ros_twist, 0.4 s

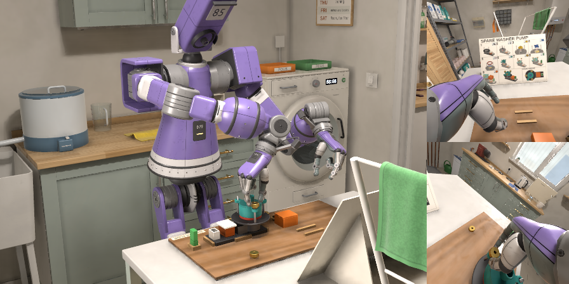R 480 -67 131, 0 0 -100, 15 -99 0, 17, tips 15 25 124, 15 69 126, 6 44 64, -10 42 57. L 484 193 163, 11 -46 -88, -97 -25 0, 23, tips 15 -20 125, 15 -73 126, 7 -43 74, -10 -40 66. Base. Camera 1665 -889 665, -84 49 -24, 51 86 -3

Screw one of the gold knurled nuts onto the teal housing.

right_twist: {linear: {x: 0.000, y: 0.001, z: 0.000}, angular: {x: -0.01, y: -0.01, z: 1.90}}
right_gripper: {position: 0.017}
right_thumb: {thumb_x: 0.000, thumb_y: -0.002, thumb_z: 0.000}
right_index: {index_x: 0.000, index_y: 0.000, index_z: 0.000}
right_middle: {middle_x: 0.000, middle_y: -0.002, middle_z: 0.015}
right_ring: {ring_x: 0.000, ring_y: -0.003, ring_z: 0.014}
left_twist: {linear: {x: 0.000, y: 0.000, z: 0.000}, angular: {x: 0.00, y: 0.00, z: 0.00}}
left_gripper: {position: 0.023}
left_thumb: {thumb_x: 0.000, thumb_y: 0.000, thumb_z: 0.000}
left_index: {index_x: 0.000, index_y: 0.000, index_z: 0.000}
left_middle: {middle_x: 0.000, middle_y: 0.000, middle_z: 0.000}
left_ring: {ring_x: 0.000, ring_y: 0.000, ring_z: 0.000}
cmd_vel: {linear: {x: 0.000, y: 0.000}, angular: {z: 0.000}}
